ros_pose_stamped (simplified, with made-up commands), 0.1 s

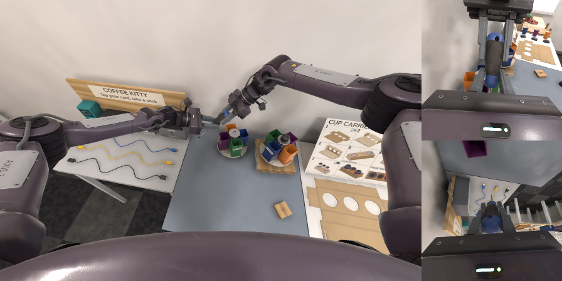R 598 -55 295, -8 65 -75, -99 -14 -1, 33. L 595 -27 266, 13 -93 -34, -99 -13 -1, 28. Base. Camera 131 -1 791, 58 -1 -82, -1 -100 0
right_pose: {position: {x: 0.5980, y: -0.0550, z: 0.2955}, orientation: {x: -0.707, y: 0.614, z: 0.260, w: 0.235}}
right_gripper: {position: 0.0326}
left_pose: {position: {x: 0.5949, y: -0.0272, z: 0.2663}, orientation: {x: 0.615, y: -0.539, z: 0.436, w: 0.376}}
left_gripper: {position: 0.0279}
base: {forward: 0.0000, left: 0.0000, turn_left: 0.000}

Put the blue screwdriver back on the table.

right_pose: {position: {x: 0.5977, y: -0.0549, z: 0.2959}, orientation: {x: -0.707, y: 0.614, z: 0.261, w: 0.235}}
right_gripper: {position: 0.0576}
left_pose: {position: {x: 0.5945, y: -0.0270, z: 0.2662}, orientation: {x: 0.614, y: -0.540, z: 0.436, w: 0.376}}
left_gripper: {position: 0.0009}
base: {forward: -0.0001, left: -0.0002, turn_left: 0.000}
